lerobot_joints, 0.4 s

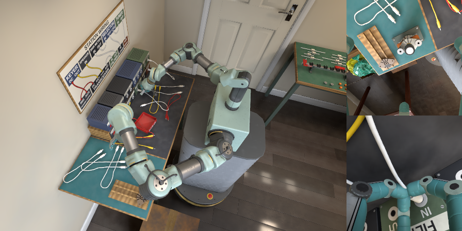R joints 87 48 -102 103 80 -75 64, 591 -268 22, 45 -2 -90, 84 37 41, 0, tips 0 -2 131, 9 6 132, -7 3 131. L joints 120 49 -93 97 -118 136 -89, 457 281 310, 0 0 -100, 0 -100 0, 142, tips 0 82 147, 71 -41 147, -71 -41 147. Torso joints 263. Base. Camera 201 659 1190, 9 -55 -83, -97 -23 5
{"right_j1.pos": 86.7, "right_j2.pos": 47.9, "right_j3.pos": -102.2, "right_j4.pos": 102.6, "right_j5.pos": 80.4, "right_j6.pos": -75.2, "right_j7.pos": 64.3, "right_grip.pos": 0, "right_thumb_x.pos": 0.0, "right_thumb_y.pos": -1.8, "right_thumb_z.pos": 131.0, "right_index_x.pos": 9.0, "right_index_y.pos": 6.4, "right_index_z.pos": 131.8, "right_middle_x.pos": -6.9, "right_middle_y.pos": 3.1, "right_middle_z.pos": 130.8, "left_j1.pos": 120.1, "left_j2.pos": 48.7, "left_j3.pos": -92.8, "left_j4.pos": 97.5, "left_j5.pos": -118.0, "left_j6.pos": 135.7, "left_j7.pos": -89.0, "left_grip.pos": 100, "left_thumb_x.pos": 0.0, "left_thumb_y.pos": 82.0, "left_thumb_z.pos": 146.6, "left_index_x.pos": 71.1, "left_index_y.pos": -41.0, "left_index_z.pos": 146.5, "left_middle_x.pos": -71.1, "left_middle_y.pos": -41.0, "left_middle_z.pos": 146.5, "t1.pos": 263.2, "forward.pos": 0.0, "left.pos": 0.0, "turn_left.pos": 0.0}

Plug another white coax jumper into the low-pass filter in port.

{"right_j1.pos": 85.6, "right_j2.pos": 48.2, "right_j3.pos": -101.7, "right_j4.pos": 103.3, "right_j5.pos": 75.0, "right_j6.pos": -74.0, "right_j7.pos": 65.7, "right_grip.pos": 7, "right_thumb_x.pos": 0.0, "right_thumb_y.pos": 12.9, "right_thumb_z.pos": 119.0, "right_index_x.pos": -11.3, "right_index_y.pos": -6.8, "right_index_z.pos": 112.0, "right_middle_x.pos": 11.1, "right_middle_y.pos": -6.5, "right_middle_z.pos": 112.8, "left_j1.pos": 120.0, "left_j2.pos": 48.6, "left_j3.pos": -92.9, "left_j4.pos": 97.2, "left_j5.pos": -118.0, "left_j6.pos": 135.6, "left_j7.pos": -89.2, "left_grip.pos": 100, "left_thumb_x.pos": 0.0, "left_thumb_y.pos": 82.0, "left_thumb_z.pos": 146.6, "left_index_x.pos": 71.1, "left_index_y.pos": -41.0, "left_index_z.pos": 146.5, "left_middle_x.pos": -71.1, "left_middle_y.pos": -41.0, "left_middle_z.pos": 146.5, "t1.pos": 263.2, "forward.pos": 0.0, "left.pos": 0.0, "turn_left.pos": 0.0}
